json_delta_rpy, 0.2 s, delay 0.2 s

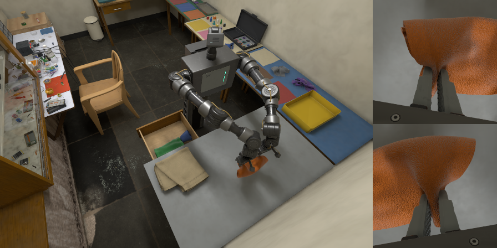R 661 -65 909, 0 7 -100, -3 -100 -7, 12. L 659 68 919, 0 -7 -100, -4 -100 7, 9. Base. Camera 902 -605 2038, -50 25 -83, 44 90 1

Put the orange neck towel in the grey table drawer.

{"right": {"position": {"x": -8.4, "y": -1.1, "z": 3.4}, "grip": 0.07}, "left": {"position": {"x": -7.4, "y": -0.8, "z": 0.3}, "grip": 0.05}}
